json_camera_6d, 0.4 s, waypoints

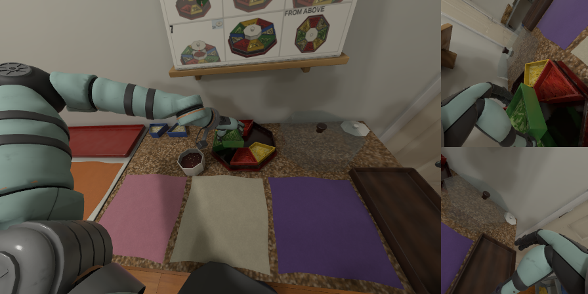R 426 69 264, 11 66 74, 42 -71 57, 81, tips 13 -10 103, 18 89 104, 3 89 105. L 35 -38 531, 10 42 90, -95 32 -4, 63, tips 12 -2 104, 18 -78 105, 4 -78 105. Base. Head 26 36. Camera 1263, -11 -66 -74
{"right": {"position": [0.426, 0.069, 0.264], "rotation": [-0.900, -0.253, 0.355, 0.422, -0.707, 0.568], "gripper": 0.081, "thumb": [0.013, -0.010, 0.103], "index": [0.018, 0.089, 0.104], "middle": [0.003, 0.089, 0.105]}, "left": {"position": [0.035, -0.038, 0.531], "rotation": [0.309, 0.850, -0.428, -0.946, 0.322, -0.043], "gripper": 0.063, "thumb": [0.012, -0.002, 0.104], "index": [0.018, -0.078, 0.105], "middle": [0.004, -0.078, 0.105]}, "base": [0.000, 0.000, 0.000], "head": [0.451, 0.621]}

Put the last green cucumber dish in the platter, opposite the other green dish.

{"right": {"position": [0.427, 0.069, 0.264], "rotation": [-0.900, -0.253, 0.354, 0.422, -0.707, 0.567], "gripper": 0.081, "thumb": [0.013, -0.010, 0.103], "index": [0.018, 0.089, 0.104], "middle": [0.003, 0.089, 0.105]}, "left": {"position": [0.098, -0.036, 0.524], "rotation": [0.083, 0.895, -0.439, -0.982, 0.148, 0.116], "gripper": 0.049, "thumb": [0.014, -0.017, 0.105], "index": [0.017, -0.069, 0.106], "middle": [0.003, -0.073, 0.105]}, "base": [0.000, 0.000, 0.000], "head": [0.450, 0.621]}
